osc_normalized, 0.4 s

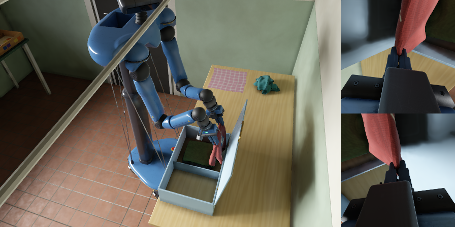R 534 -299 273, 44 0 -90, 90 -1 44, 8. L 536 -144 273, 44 0 -90, -90 1 -44, 7. Base. Camera 679 -1268 1469, -27 66 -70, 94 32 -7

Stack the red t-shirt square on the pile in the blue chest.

[0.030, -0.012, -0.039, -0.002, 0.054, 0.000, 0.88, 0.028, -0.013, -0.040, -0.002, 0.054, 0.000, 0.90, 0.000, 0.000, 0.000]
